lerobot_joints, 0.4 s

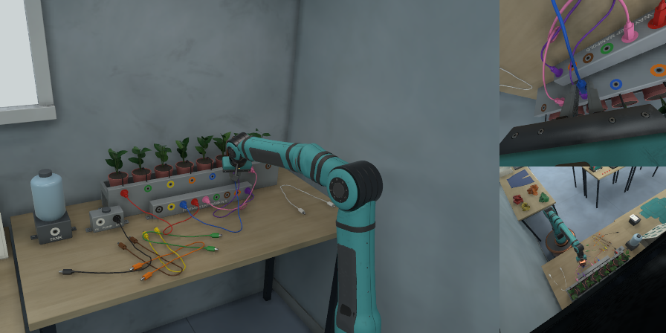R joints 6 6 96 -20 46 34, 829 -130 145, 50 -30 -81, 50 87 -1, 16. Camera -440 917 910, 68 -61 -40, -65 -76 5
{"j1.pos": 5.6, "j2.pos": 6.4, "j3.pos": 96.2, "j4.pos": -20.2, "j5.pos": 46.0, "j6.pos": 34.1, "grip.pos": 15}

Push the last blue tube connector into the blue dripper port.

{"j1.pos": 5.7, "j2.pos": 11.7, "j3.pos": 92.2, "j4.pos": -4.1, "j5.pos": 41.2, "j6.pos": 6.8, "grip.pos": 0}
